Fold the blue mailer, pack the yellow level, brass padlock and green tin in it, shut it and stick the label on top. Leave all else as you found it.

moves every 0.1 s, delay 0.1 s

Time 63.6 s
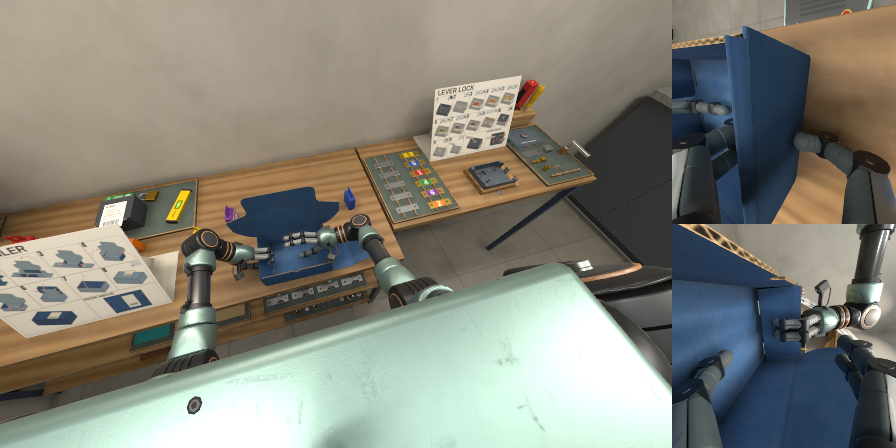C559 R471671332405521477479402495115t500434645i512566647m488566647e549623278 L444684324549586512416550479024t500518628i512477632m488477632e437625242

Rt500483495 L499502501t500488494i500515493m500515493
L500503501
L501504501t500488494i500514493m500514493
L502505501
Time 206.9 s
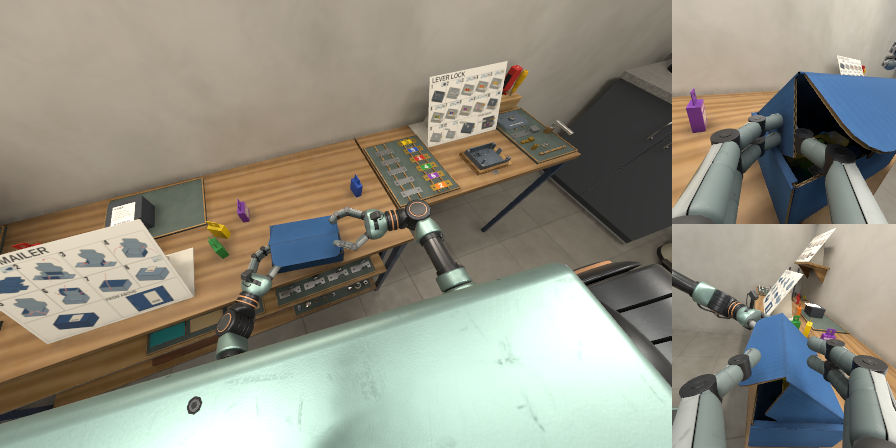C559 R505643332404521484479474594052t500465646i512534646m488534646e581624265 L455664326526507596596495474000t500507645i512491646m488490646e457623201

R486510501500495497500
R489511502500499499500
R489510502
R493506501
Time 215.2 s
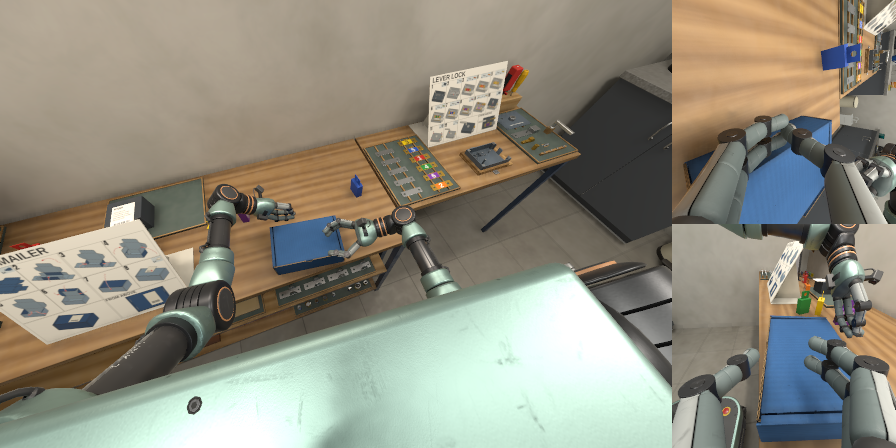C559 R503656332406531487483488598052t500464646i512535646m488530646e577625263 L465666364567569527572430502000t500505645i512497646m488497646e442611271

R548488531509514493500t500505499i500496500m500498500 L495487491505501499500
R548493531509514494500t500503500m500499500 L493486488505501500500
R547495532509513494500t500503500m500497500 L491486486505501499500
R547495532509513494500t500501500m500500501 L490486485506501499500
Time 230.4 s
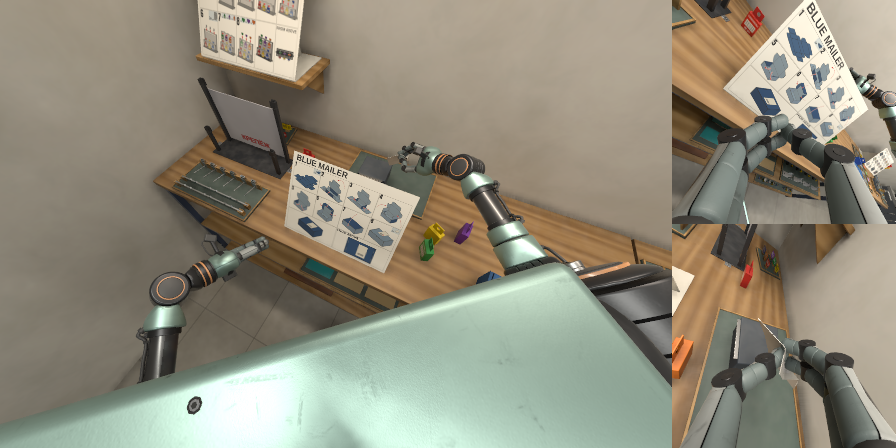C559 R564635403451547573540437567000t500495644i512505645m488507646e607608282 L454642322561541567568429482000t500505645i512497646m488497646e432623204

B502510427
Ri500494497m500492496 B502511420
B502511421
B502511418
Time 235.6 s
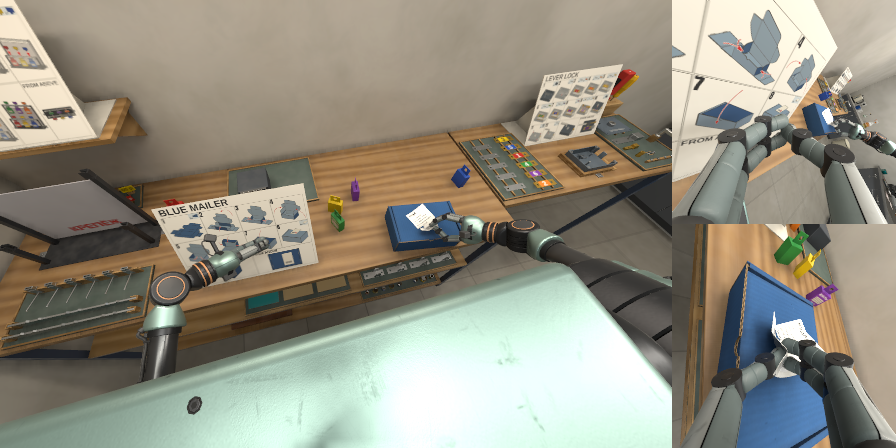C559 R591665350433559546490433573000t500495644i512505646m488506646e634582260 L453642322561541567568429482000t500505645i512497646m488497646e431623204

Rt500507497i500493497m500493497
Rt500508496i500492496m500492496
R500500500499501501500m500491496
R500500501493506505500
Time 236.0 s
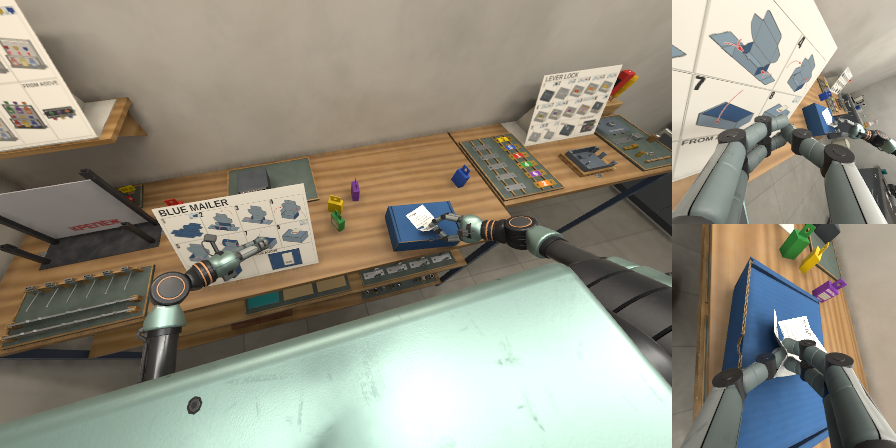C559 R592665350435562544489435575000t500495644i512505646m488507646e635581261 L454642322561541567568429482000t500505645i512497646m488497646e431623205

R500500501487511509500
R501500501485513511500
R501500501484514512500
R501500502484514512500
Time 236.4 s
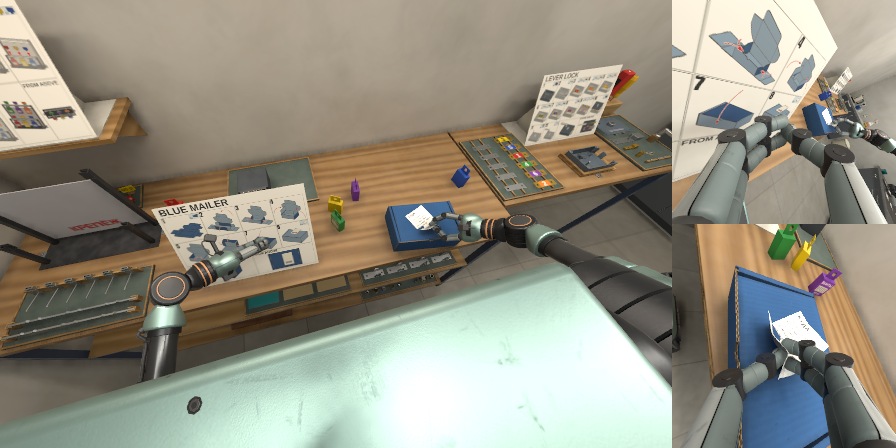C559 R592665351434562543505446584000t500496644i512505645m488507646e634582261 L454642322561541567568429482000t500505645i512497646m488497646e431623205

R501500501484514512500
R501500501483514512500
R501500501484514512500
R501501501484514512500
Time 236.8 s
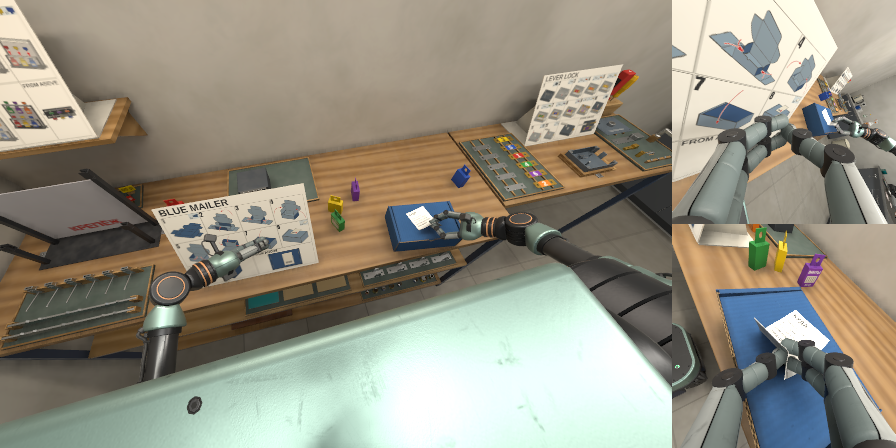C559 R592664352433561542530470591000t500495644i512504645m488508646e633584261 L454642322561541567568429482000t500505645i512497646m488497646e431623205

R501501500484513511500
R500501499490509507500i500493497m500489495
R500501498496504503500
hold
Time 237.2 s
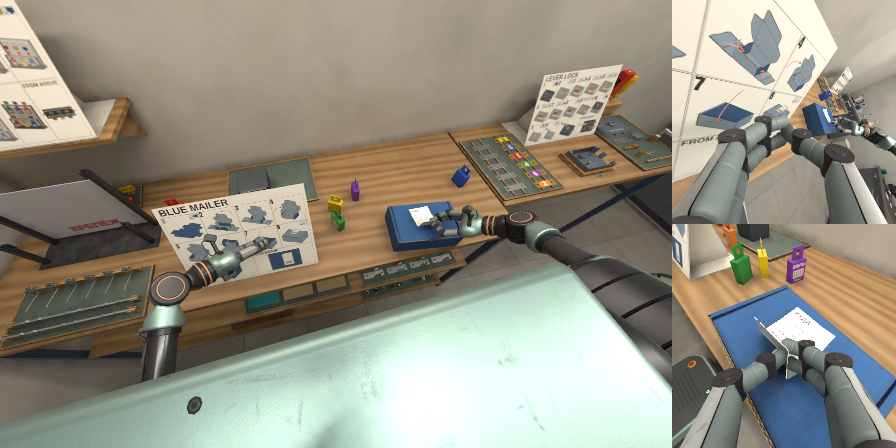C559 R592664353432560542548492588000t500495644i512505645m488508646e632586262 L453642322561541567568429482000t500505645i512497646m488497646e431623204

hold
R500501497497497495500t500506498i500495498m500491497
R501501498495493489500t500502499i500498499m500497499
R501499499494492486500t500499500i500501500m500502500
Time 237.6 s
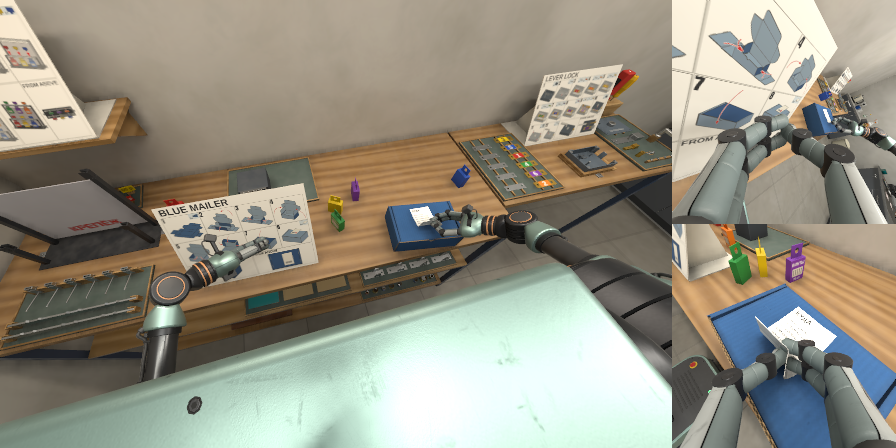C559 R592665353433562540547493588000t500496644i512505646m488507645e632585262 L453642322561541567568429482000t500505645i512497646m488497646e431623204

R501500500494492485500t500497500i500502500m500504500
R500500499494492485500t500496500i500503499m500505500
R499500499495492485500t500500499i500499499m500501500
R498499499495492485500t500495500i500505500m500504500
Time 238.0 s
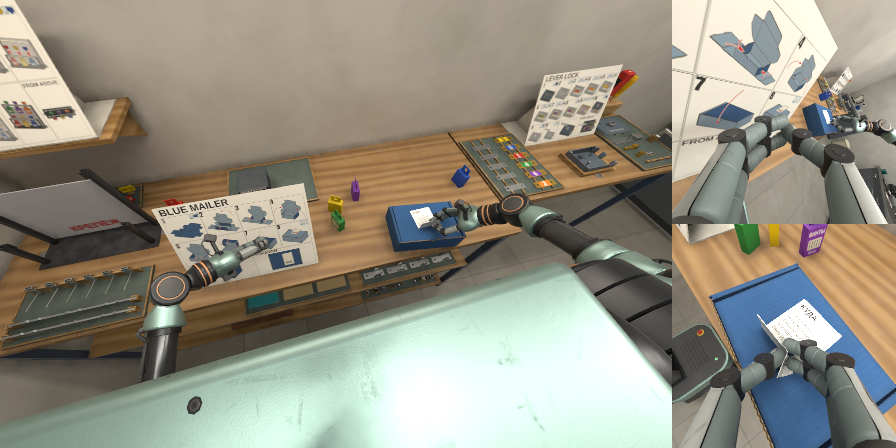C559 R593665353444578527534493594000t500494643i512507646m488510645e633584266 L454642322561541567568429482000t500505645i512497646m488497646e432623204

R497499500494492485500t500492502i500506501m500503501
R497499500494492484500t500489503i500506501
R497500499494492485500t500487503i500506501m500503501
R496500499494492485500t500486503
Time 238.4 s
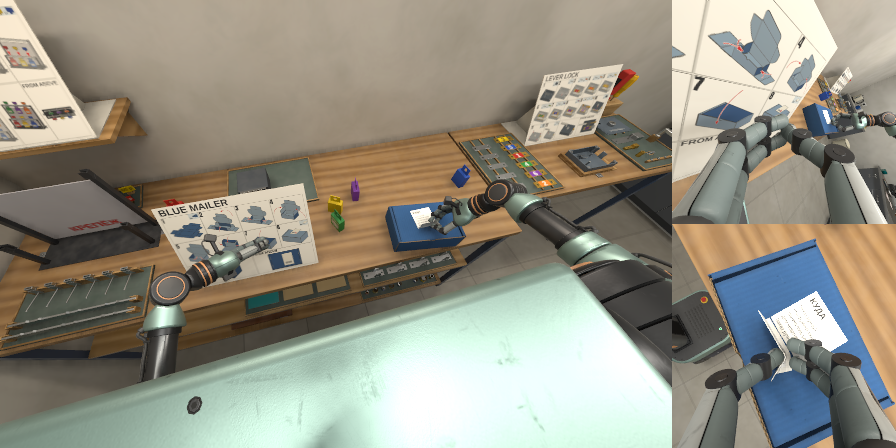C559 R592665353461591514522494597005t500490643i512512646m488513646e629589270 L453642322561541567568429482000t500505645i512497646m488497646e431623204

R496501499495492485500t500488503m500502500
R496502500495492485500t500491503
R496501501494492485500t500499501
R496503501494492485500t500505499
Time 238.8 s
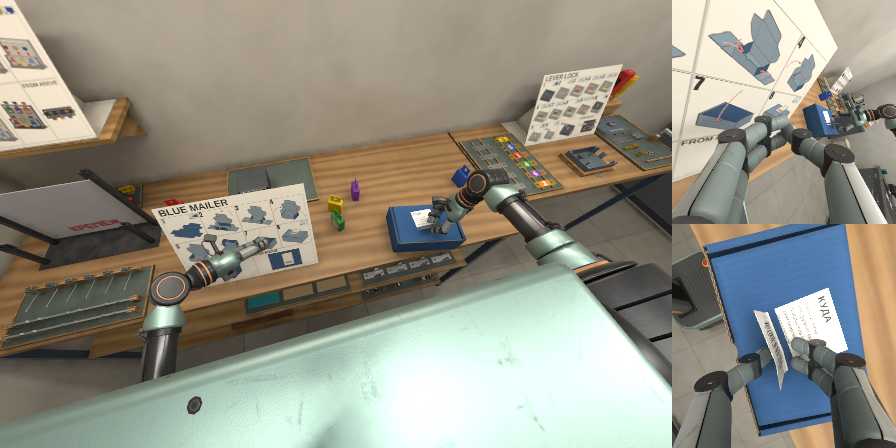C559 R591666353481598503510499599022t500477646i512516647m488515646e620599274 L453642322561541567568429482000t500505645i512497646m488497646e431623204

R496505501495493486500t500502499i500504500m500506501
R497505498497495491500t500501499
R499504496498498496500t500498500i500507501m500510502
R500504495t500497500i500508502m500512502
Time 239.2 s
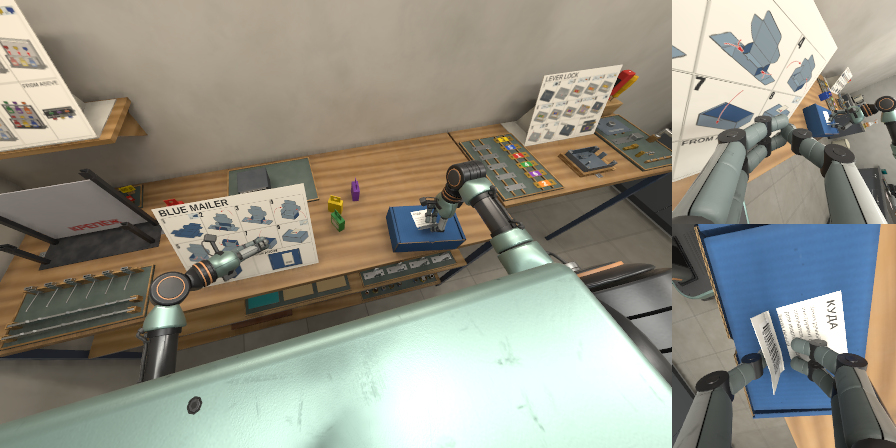C559 R591667354499600496501504600020t500479646i512516645m488515645e609608278 L454642322561541567568429482000t500505645i512497646m488497646e432623204

R500504495t500496500i500509502m500512502
R500504495t500496500i500511502m500514502
R500504495i500511501m500513501
R500504495t500496500i500513501m500515501
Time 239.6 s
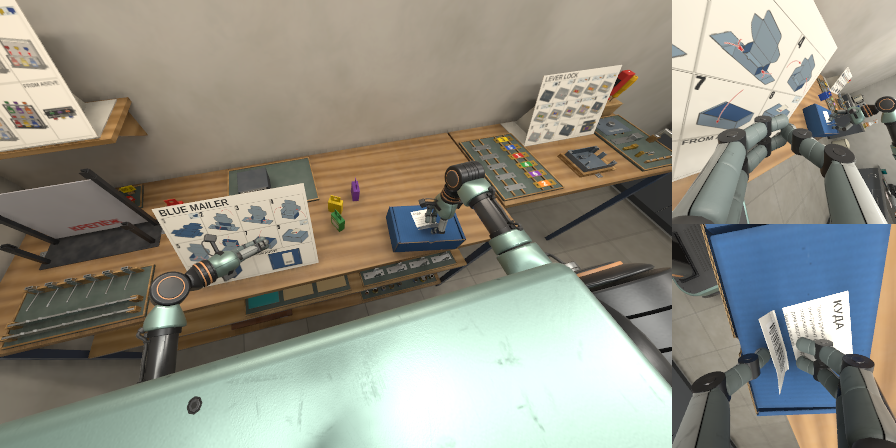C559 R591667352501600495501505600030t500475646i512522646m488522646e609608278 L454642322561541567568429482000t500505645i512497646m488497646e431623205

R500504496t500496500i500512501m500514501
R500504497t500495500i500514502m500516501
R500504497t500495500i500513502m500515501
R500504497t500495500i500514502m500515501
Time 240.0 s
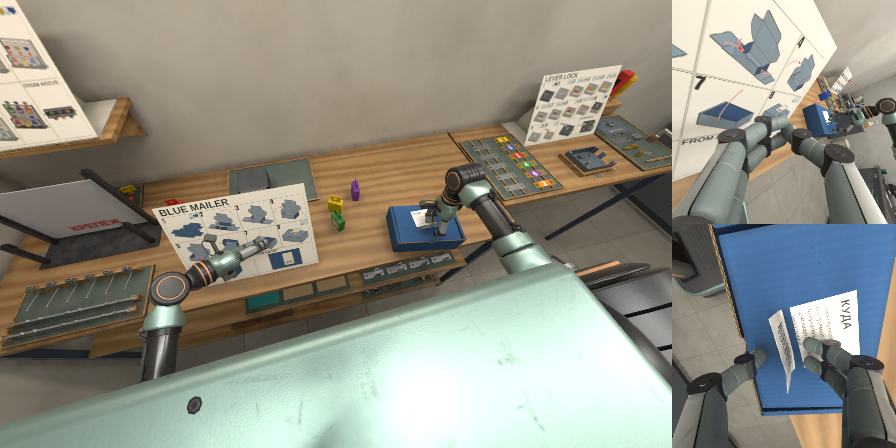C559 R591666351501600495501505600042t500471646i512529645m488530646e610608277 L454642322561541568568429482000t500505645i512497646m488497646e432623205

R500504497i500514501m500513501
Rm500510501
R501503499i500511501m500507501
R501493500m500505502
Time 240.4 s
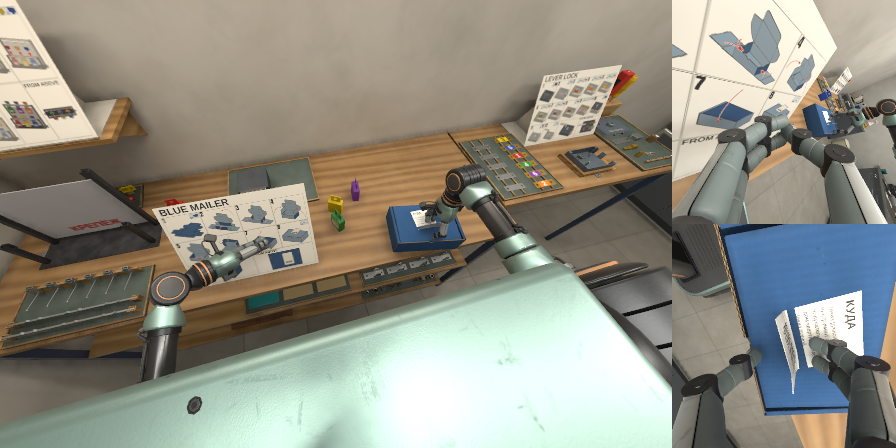C559 R591666350501600496501504600054t500466646i512536646m488539646e611607276 L454642322561541568568429482000t500505645i512497646m488497646e432623205

R501484500i500506502m500503502
R500485500i500497501m500495501
R500493498i500491500m500491500
R499497497i500491499m500491499
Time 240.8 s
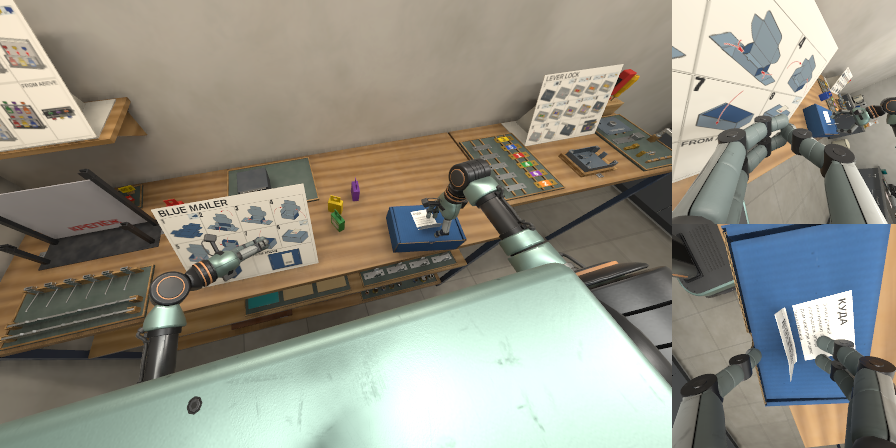C559 R591662349500600495501505600060t500466646i512543648m488542648e613605276 L453642322561541567568429482000t500505645i512497646m488497646e431623204

Ri500494499
R499498499500499500500t500501499i500496499m500496499
R498493499502493500500t500504499
R496486499504487501500t500510498i500494499m500494499
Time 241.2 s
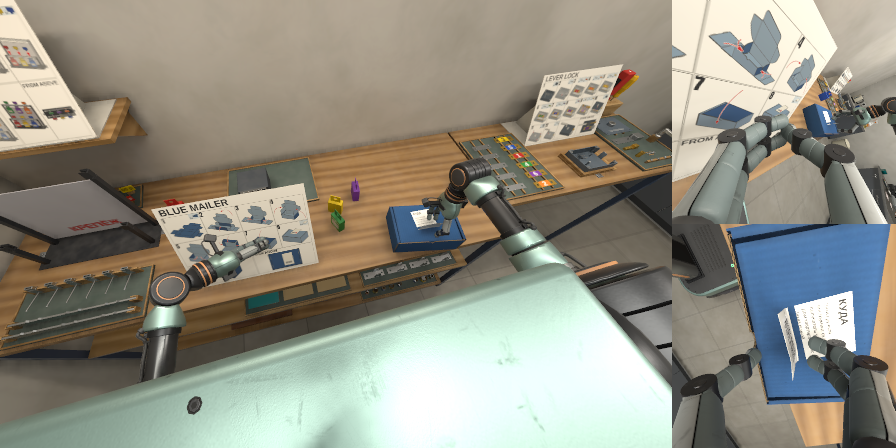C559 R591662349500600495500505600051t500466646i512534647m488534647e613605276 L454642322561541567568429482000t500505645i512497646m488497646e431623204

R496485501504486501500t500501500i500499500m500498500
R497488504503489500500t500510498i500491499m500491499
R497493508502494500500t500500501i500498500m500498500
R496496512t500504500i500496500m500496500
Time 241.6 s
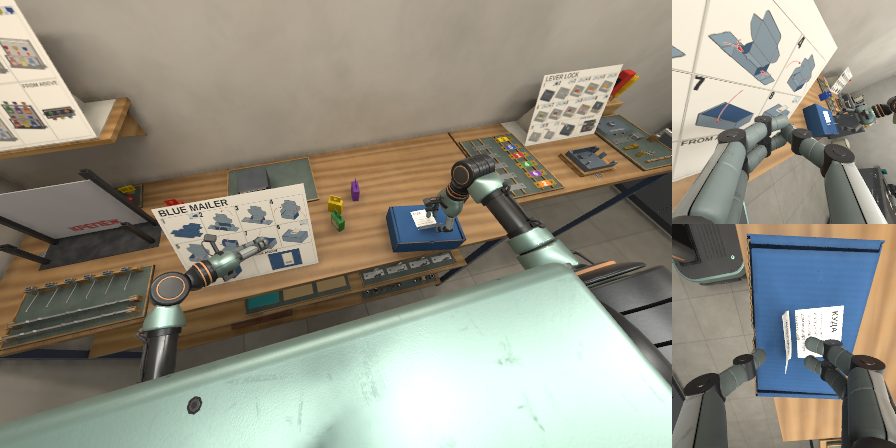C559 R589657350500600500483500599040t500473644i512530646m488529646e616603276 L453642322561541567568429482000t500505645i512497646m488497646e431623204

R497498514t500514496i500489497m500489497
R497499513t500503501i500496501m500496501
R498503510i500498501m500498501
R497507507t500500501i500499501m500499501
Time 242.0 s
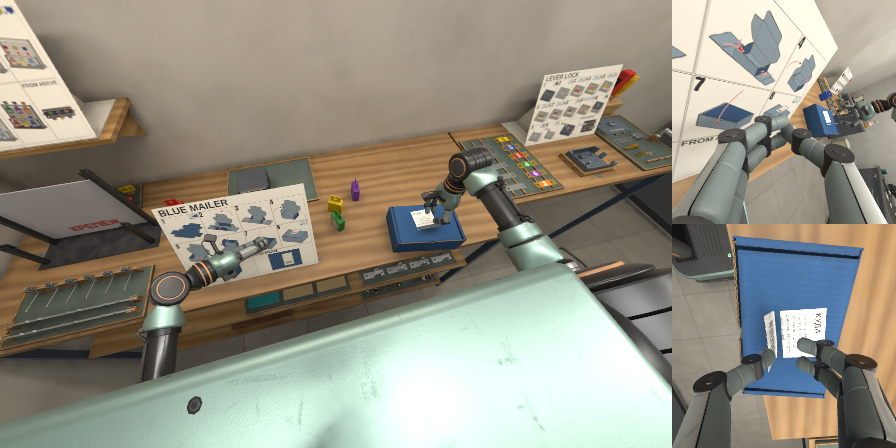C559 R588656356500600500481500598021t500483643i512521645m488520645e611605280 L454642322561541567568429482000t500505645i512497646m488497646e431623204

R498510505t500515495i500489497m500489497
R499512504t500503500i500496500m500496500
R499514503t500498502i500498501m500498501
R499515501t500498502i500500501m500500501
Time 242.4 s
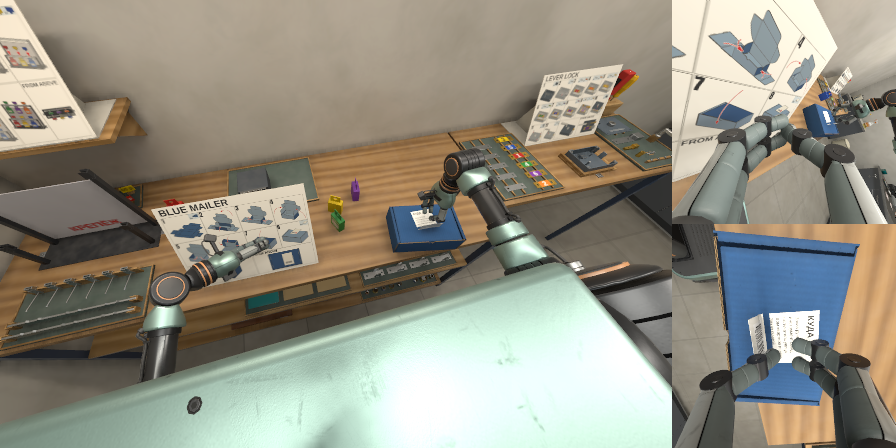C559 R587660359500600500481500598010t500488642i512516645m488515645e606608282 L454642322561541567568429482000t500505645i512497646m488497646e431623204

R499516499t500497502i500500501m500500501
R500516498
R500511497t500496501
Rt500495500i500505501m500506501
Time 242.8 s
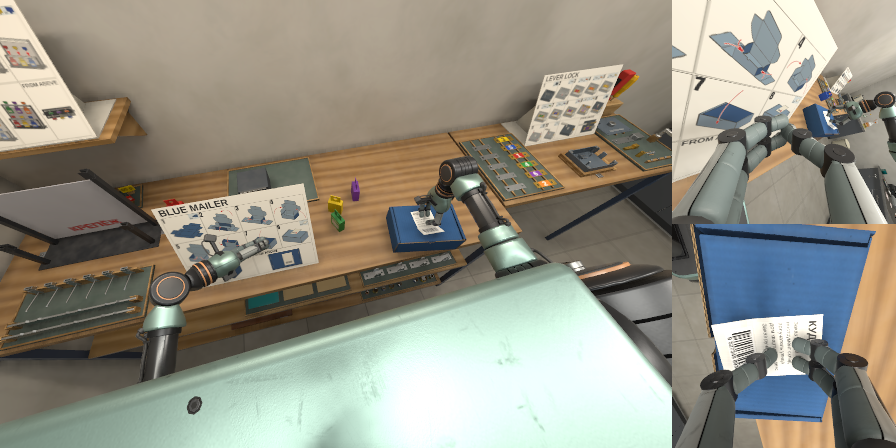C559 R587667360500600501481499598015t500483646i512516646m488515646e603611281 L454642322561541567568429482000t500505645i512497646m488497646e431623204

Rt500493500i500506501m500507501
R501505497t500493500i500506501m500508501
R501505497t500494501i500507502
Rt500492501i500509502m500511502
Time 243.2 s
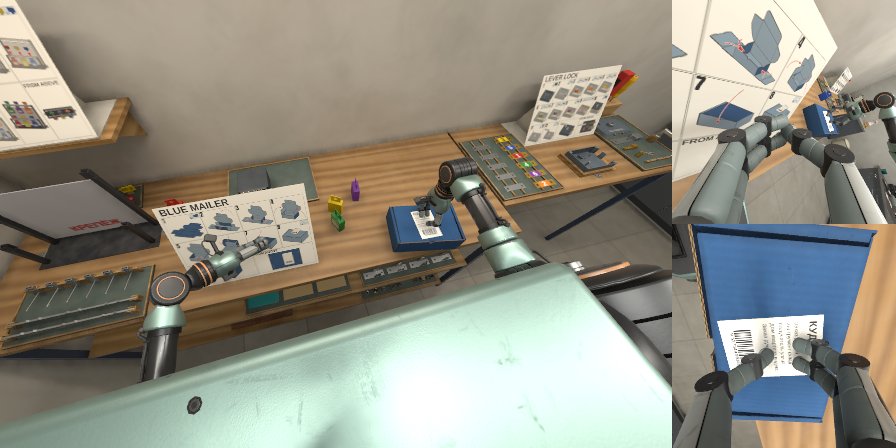C559 R587667360500600501481499598021t500479645i512518645m488517645e604611282 L454642322561541568568429482000t500505645i512497646m488497646e432623205

Rt500493501i500510502m500512502
R500505498t500491501i500513502m500514502
R500505498t500492500i500514502m500515502
Rt500491500i500517502m500517502
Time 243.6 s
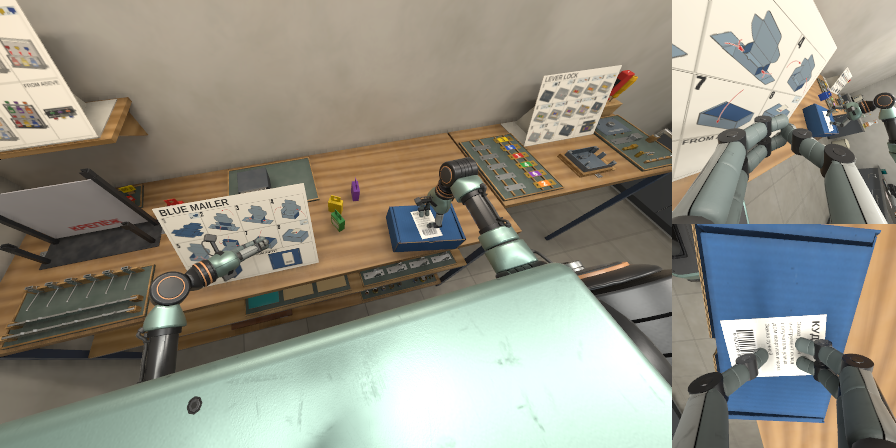C559 R588667359500600501481499598031t500473645i512521645m488522645e604611281 L454642322561541568568429482000t500505645i512497646m488497646e432623205

R500505499t500493500i500517502m500516502
Rt500498500i500519501m500518501
R501505500t500501500i500517501m500517501
R501505499t500499500i500518501m500517501
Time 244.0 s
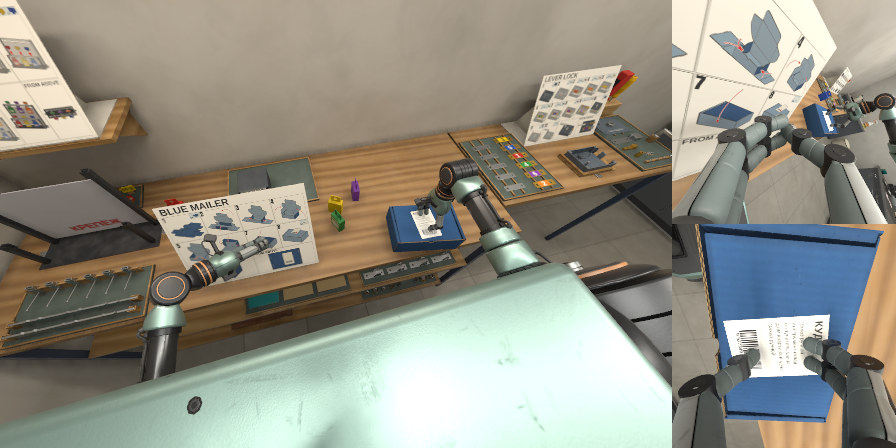C559 R587667359500600501481499598049t500465645i512530645m488531645e605611281 L454642322561541568568429482000t500505645i512497646m488497646e432623205

Rt500499500i500515501m500514501
Rt500496500i500515501m500515501
R501505500498500500500m500512501
R501505499t500495500i500513501m500512501
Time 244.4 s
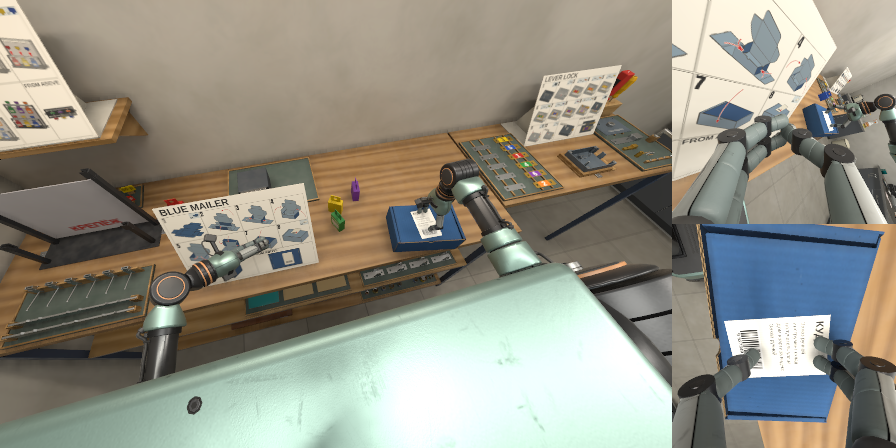C559 R588667359500600502481498598061t500464645i512541646m488542646e605610280 L454642322561541568568429482000t500505645i512497646m488497646e432623205

Ri500510501
Rt500495500i500511500m500512500
R501506500t500496500i500509500m500509500
R501506499t500494500i500510500m500510500
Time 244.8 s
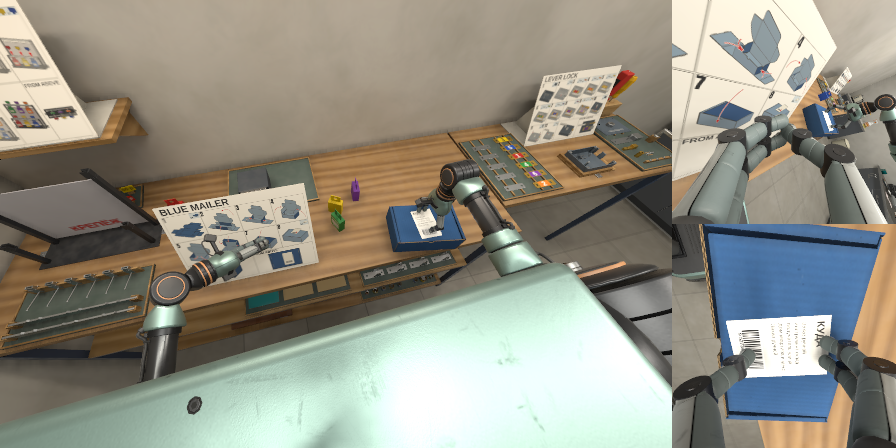C558 R588667358500600502481498598072t500459645i512547646m488548646e606610280 L454642322561541568568429482000t500505645i512497646m488497646e432623205

Rt500496500i500508500m500508500
R501505499t500495500i500510500m500509500
Ri500508500
R501505499t500494500i500510500m500501500
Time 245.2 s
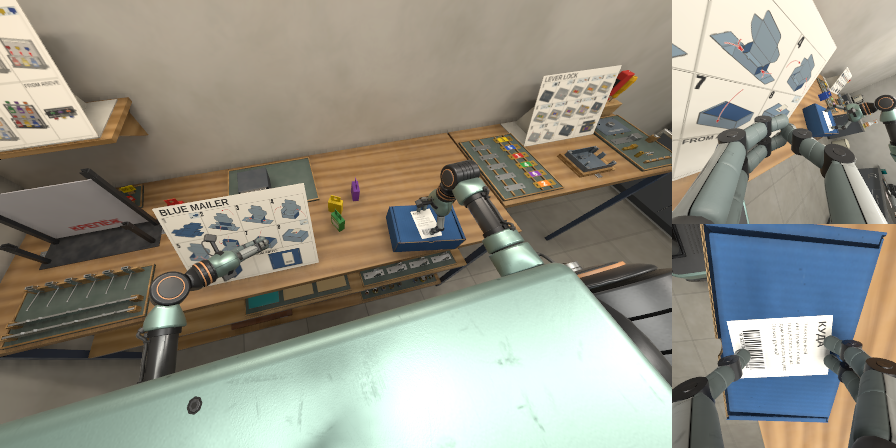C559 R588667358500600502481498598083t500453645i512551646m488555646e606610280 L454642322561541568568429482000t500505645i512497646m488497646e432623205

Rt500496500m500495500
R501503499t500496500i500511500
R501493499
R501483499i500506500
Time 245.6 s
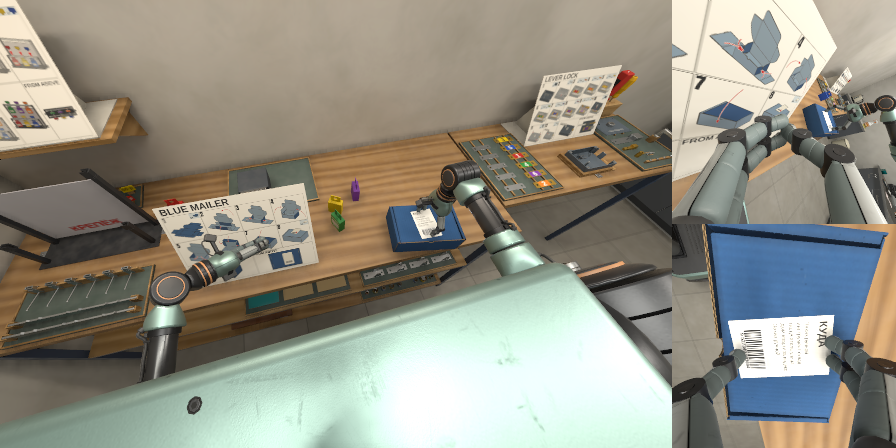C559 R588667357499600502481498598090t500448646i512555646m488554646e606610279 L454642322561541568568429482000t500505645i512497646m488497646e432623205

R500484499i500496500
Ri500492500
Ri500492500
hold
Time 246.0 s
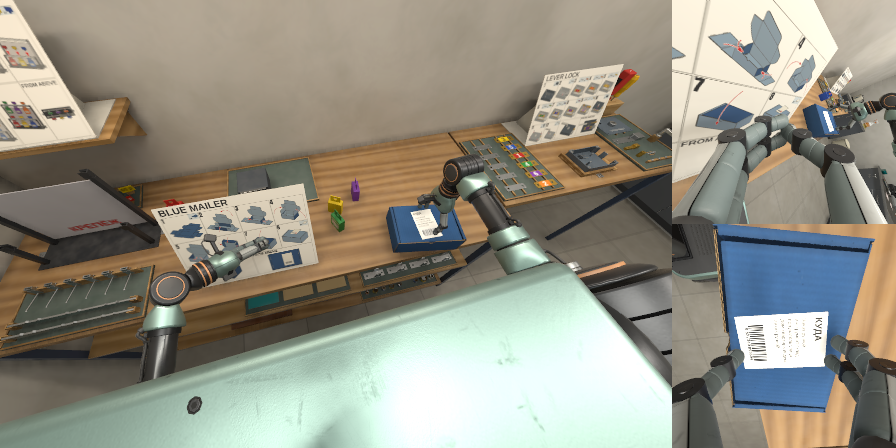C559 R588662356500600500481500598091t500447646i512557646m488553646e608608279 L454642322561541567568429482000t500505645i512497646m488497646e431623204

R498500499
R490504498 Lt500501500i500499500m500499500
R482509496 Lt500503500i500497500m500497500
R484513495 Lt500509501i500491501m500491501
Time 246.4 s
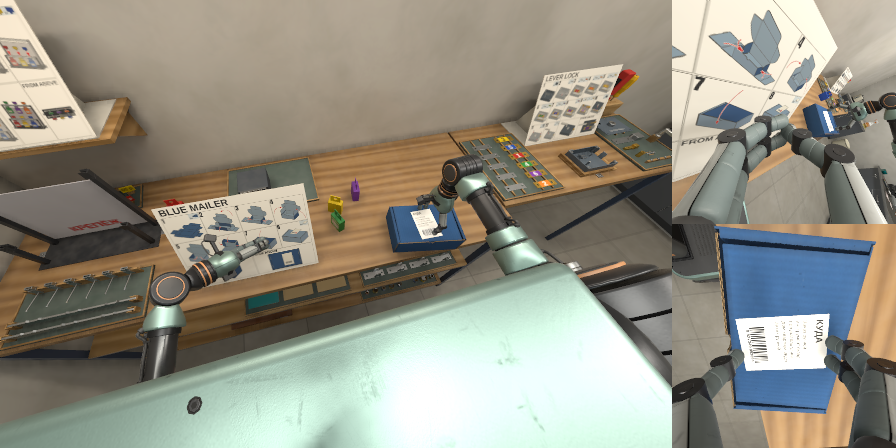C559 R586663356500600500481500598089t500447646i512553646m488553646e606609279 L453642322561541567568429482000t500505645i512496646m488496646e431623204

R492513496 Lt500505501i500494501m500494501
R498508498 Lt500509500i500491500m500491500
Lt500506500
Rm500499501 Li500495500m500495500
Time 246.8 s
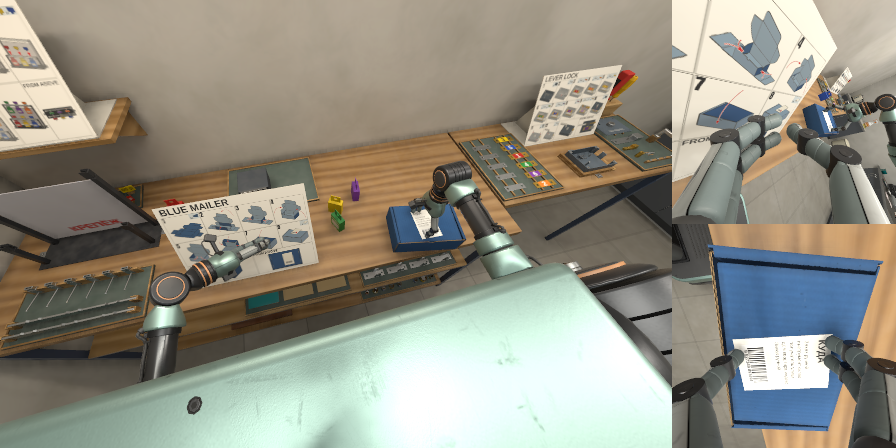C559 R582667356500600502481498598089t500447646i512553646m488553646e602613279 L454642322561541568568429482007t500513645i512489647m488489647e432623205

hold
Ri500500501
R501504498i500500501 Lt500503500i500497500m500497500
R508497499
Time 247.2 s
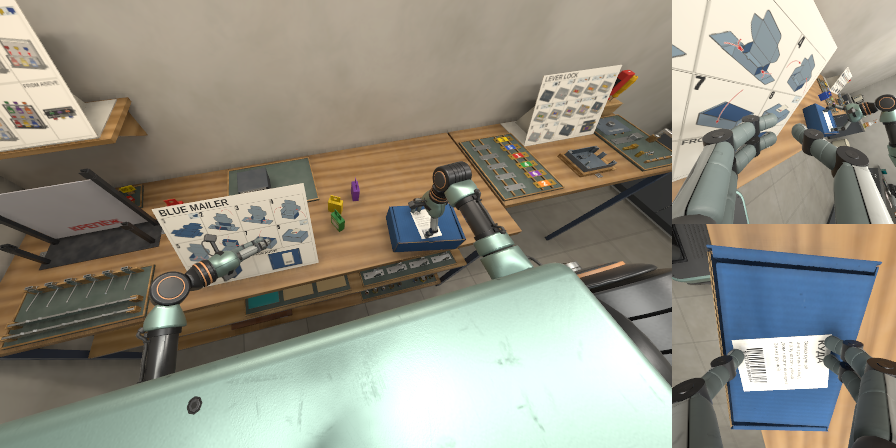C559 R582667356500600502481498598089t500446646i512552646m488552646e602613278 L454642322561541568568429482016t500517645i512484647m488484647e432623205

R516491501 Lt500504500i500496500m500496500
R523492504 Lt500503500i500496500m500496500
R524498503 Lt500503500i500496500m500496500
R519505502 Lt500504500i500496500m500496500
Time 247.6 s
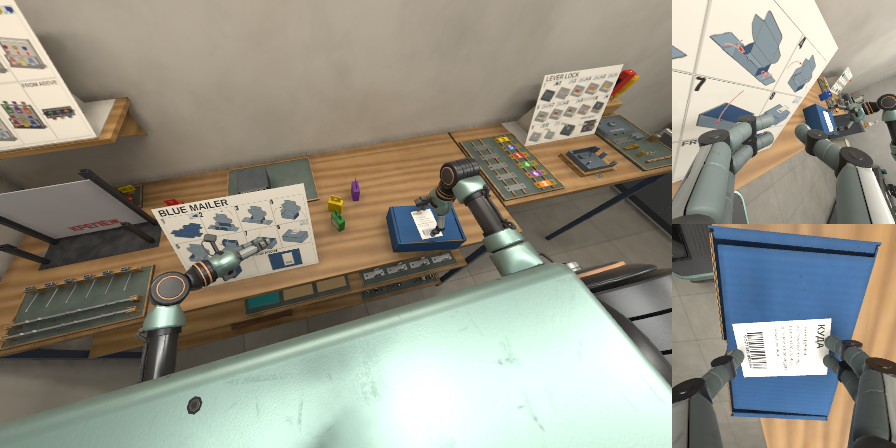C559 R588665356500600500481500598089t500446646i512552647m488552647e607609279 L454642322561541567568429482024t500521645i512480647m488480647e431623204

R513510501 Lt500504500i500496500m500496500
R506508500 Lt500505500i500495500m500495500
Rm500501500 Lt500503500
Li500498500m500498500
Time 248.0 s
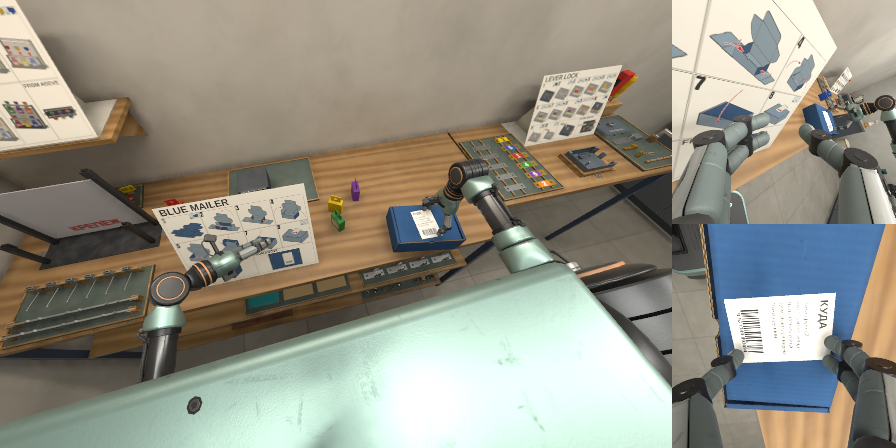C559 R593667358499600502480498598089t500446646i512552647m488552646e610607280 L454642322561541568568429482033t500526646i512476647m488476647e432623205

R503504499 Lt500503500i500497500m500497500
R503493499 Li500497500m500497500
R502481498t500498500i500503500m500503500 Lt500504500i500496500m500496500
R499474495 Lt500504500i500496500m500496500
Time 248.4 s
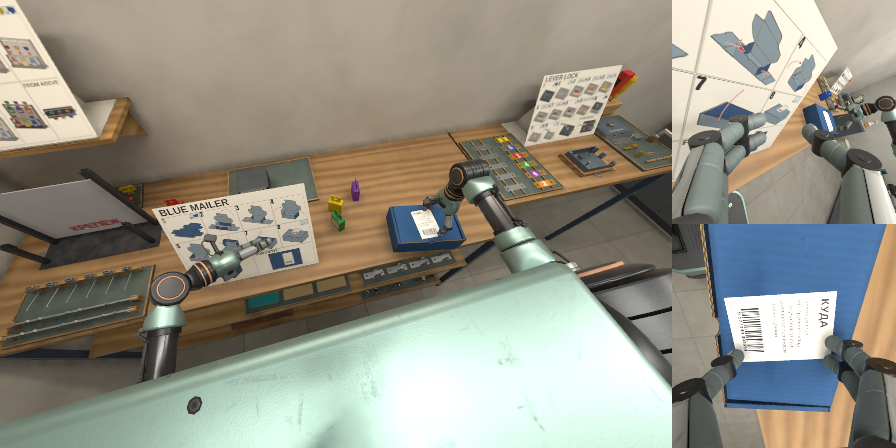C559 R594666358500600501481499598089t500446646i512552647m488552646e610607279 L454642322561541567568429482040t500529646i512472647m488472647e432623205

R497474490t500496500i500504500m500504500
R495474484t500496500i500504500m500504500 Lt500504500i500496500m500496500
R494473480499500500500
R494473477498500499500t500495500i500505500m500505500
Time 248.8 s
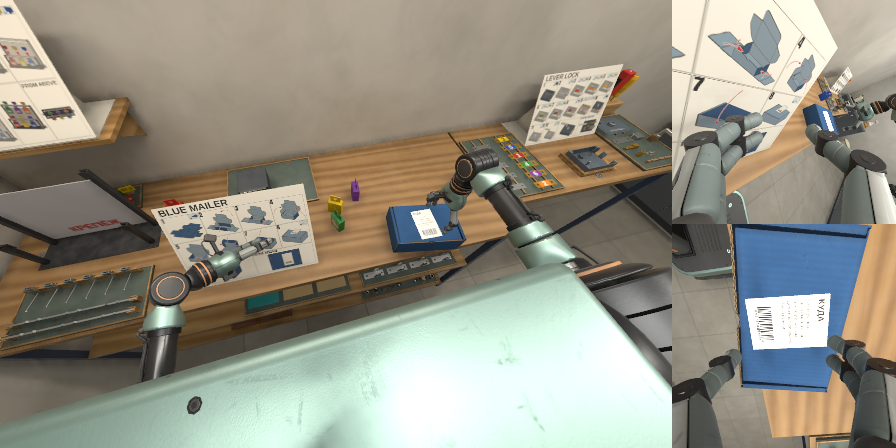C559 R593655354500600500481500598096t500443646i512556647m488556646e616601278 L454642322561541567568429482048t500533646i512468647m488468647e431623204

R493474476497500499500t500497500i500503500m500503500
R492474476497500498500t500494500i500506500m500506500
R492473475497500498500t500497500i500502500m500503500
R492474476498500498500t500493500i500507500m500507500
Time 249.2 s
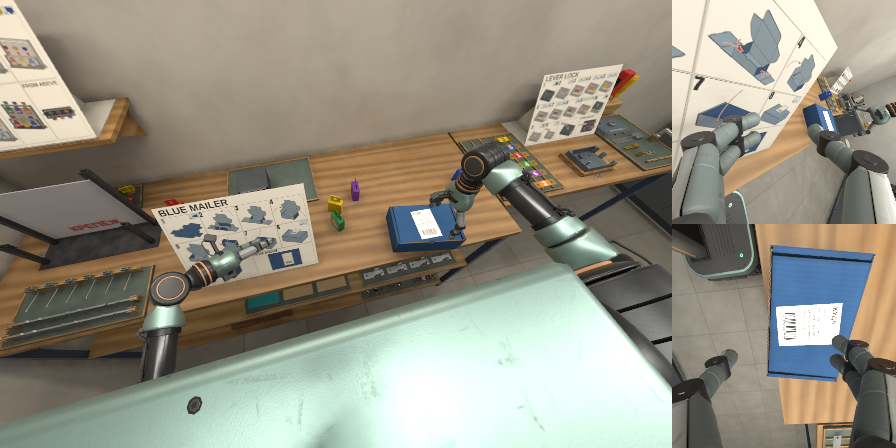C559 R590644345502600497481503598106t500438646i512561647m488561647e625591276 L453642322561541567568429482052t500535646i512466647m488466647e431623204

R492475476497500497500m500505500
R493477478497500497500
R494481482498500498500i500501500
R496489489499500499500
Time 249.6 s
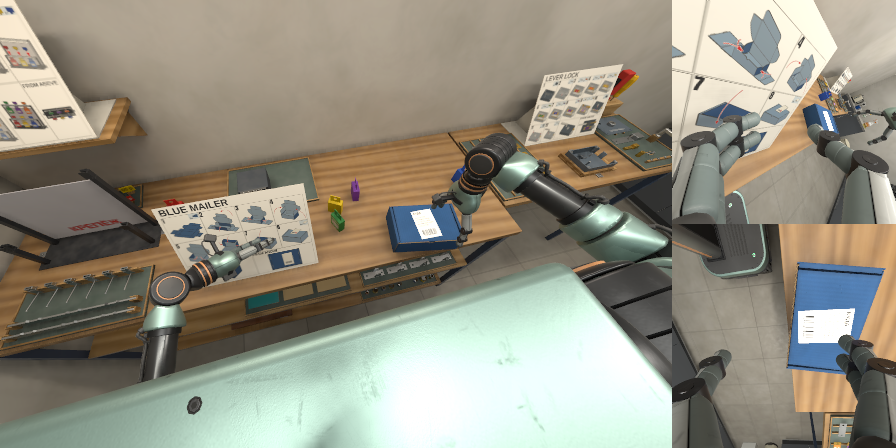C559 R587634335507600494481507598119t500431646i512568647m488567647e633578277 L453642322561541567568429482052t500535646i512466647m488466647e431623204

hold
hold
hold
hold
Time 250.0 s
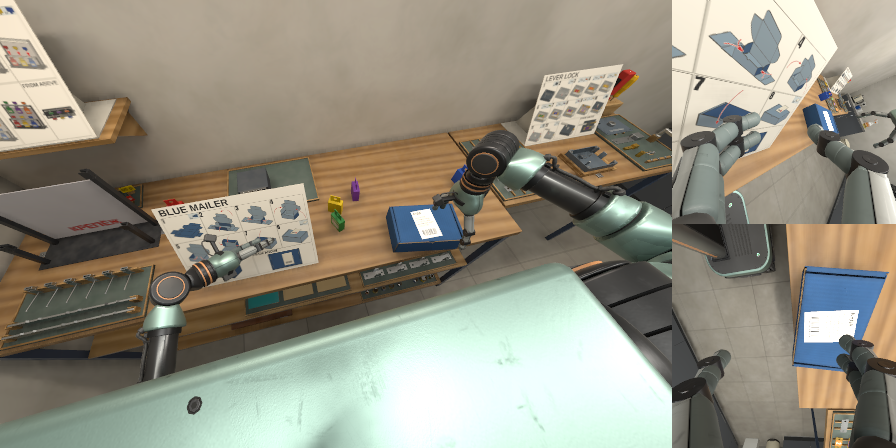C559 R586632333507599493481508598120t500431646i512568647m488568647e634573277 L453642322561541567568429482052t500535646i512466647m488466647e431623204

hold
hold
hold
hold
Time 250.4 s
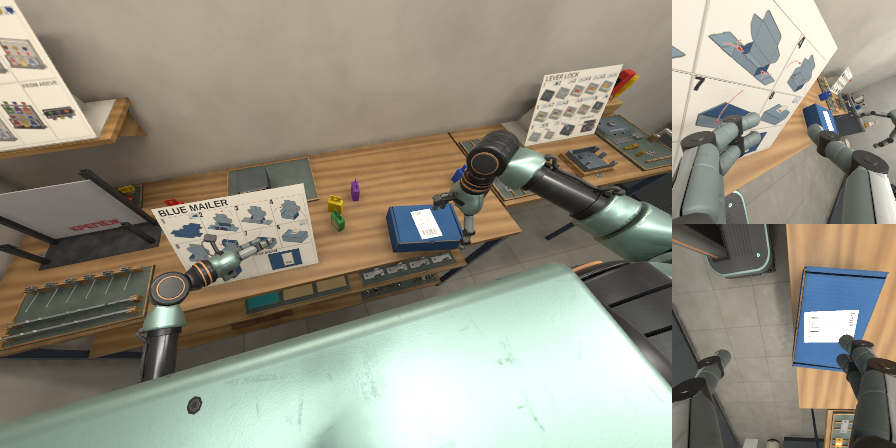C559 R586632333507599493481508598120t500431646i512568647m488568647e634574277 L453642322561541567568429482052t500535646i512466647m488466647e431623204

hold
hold
hold
hold
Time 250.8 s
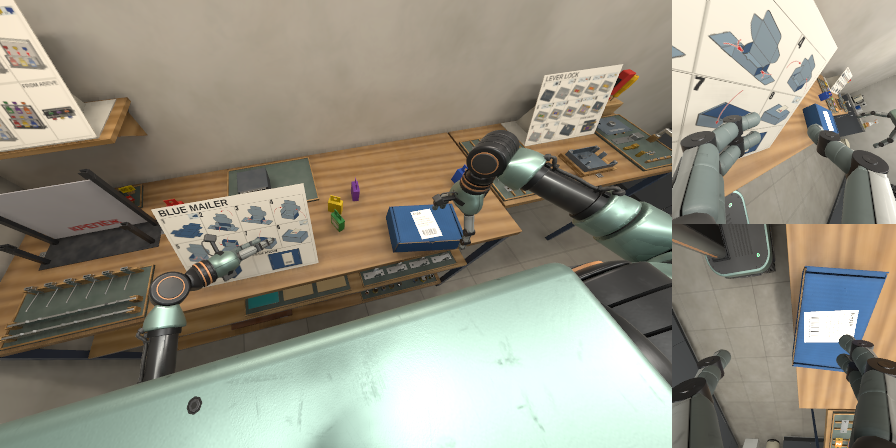C559 R586632333507599493481508598120t500431646i512568647m488568647e634574277 L453642322561541567568429482052t500535646i512466647m488466647e431623204

done
